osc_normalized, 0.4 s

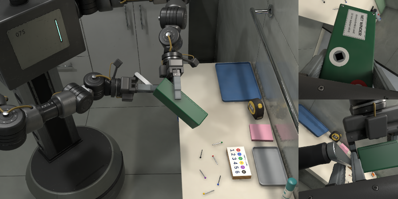R 560 172 200, 63 75 -18, 52 -25 82, 13. L 655 172 213, 61 -56 -56, 53 -24 82, 80. Camera 1206 -396 961, -56 47 -68, 69 73 -7

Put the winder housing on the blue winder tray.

[-0.065, -0.077, 0.012, 0.000, 0.000, 0.000, 0.77, 0.000, 0.000, 0.000, 0.000, 0.000, 0.000, -0.27]
